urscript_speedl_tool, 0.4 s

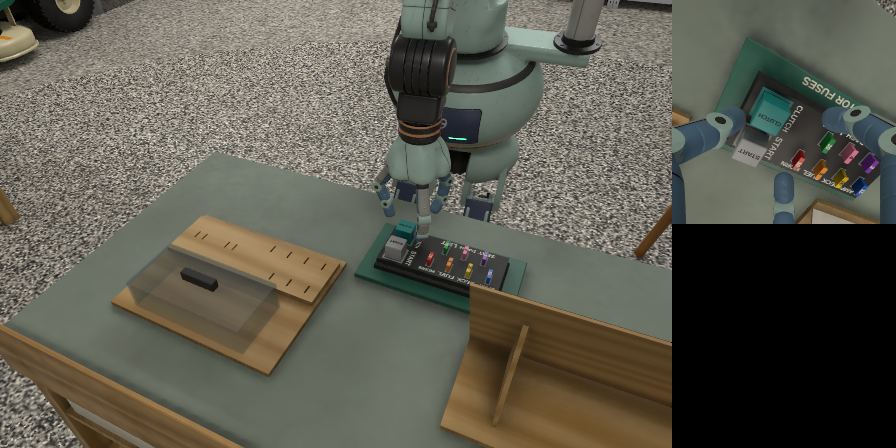R 109 516 622, 3 100 0, 89 -2 -45, 68, tips 0 -42 147, 36 21 147, -36 21 146. Base. Camera 1354, -2 65 76, 100 4 0

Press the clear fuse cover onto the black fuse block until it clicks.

speedl(in_tool([-0.100, -0.095, -0.061, 0.01, -0.01, 0.68]), a=5)
rq_move(173)
set_thumb([0.000, 0.018, 0.000])
set_index([-0.014, -0.009, 0.000])
set_middle([0.014, -0.009, 0.000])
set_base([0.000, 0.000, 0.000])
